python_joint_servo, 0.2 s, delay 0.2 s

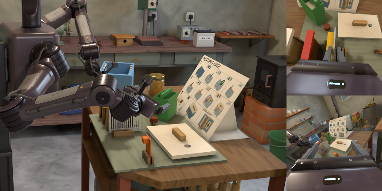R joints 116 134 -90 103 -65 59 -114, 322 -507 372, 77 63 -15, 56 -76 -34, 110. L joints 119 16 -125 127 -56 -34 5, 465 34 175, 65 -12 -75, -19 -98 0, 18. Torso joints 812. Base. Camera -299 -1601 792, 45 84 -31, 89 -46 5
right.servo_j([2.024, 2.338, -1.578, 1.794, -1.141, 1.032, -1.988])
right.gripper.move(0.110)
left.servo_j([2.085, 0.279, -2.185, 2.216, -0.979, -0.587, 0.081])
left.gripper.move(0.018)
torso.move(0.812)
base.move(0.000, 0.000, 0.000)

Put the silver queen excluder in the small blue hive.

right.servo_j([2.023, 2.338, -1.577, 1.793, -1.141, 1.034, -1.989])
left.servo_j([2.041, 0.237, -2.185, 2.156, -0.964, -0.604, 0.072])
